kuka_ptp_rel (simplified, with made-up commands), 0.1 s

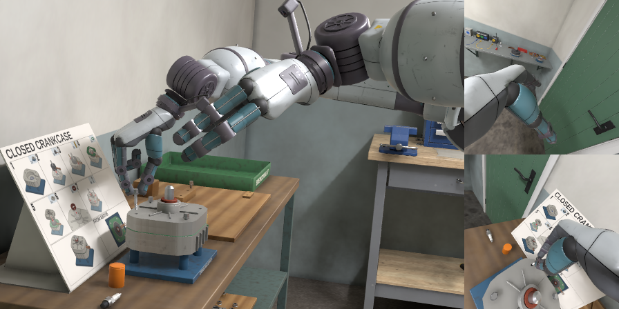R joints 120 22 -92 93 67 -62 48, 788 133 1038, -1 1 -100, 86 51 0, 0, tips 23 44 153, 25 70 155, 9 56 79. L joints 78 114 -41 138 49 -78 153, 532 590 1235, 79 4 -61, 8 -100 4, 119, tips 21 14 152, 30 -130 154, 6 -130 154. Torso joints 440. Base. Camera 272 1553 1380, 21 -96 -17, -97 -23 7

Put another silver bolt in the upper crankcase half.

R: PTP_REL {A1 -0.23, A2 0.02, A3 0.02, A4 0.02, A5 -0.23, A6 0.04, A7 0.03}
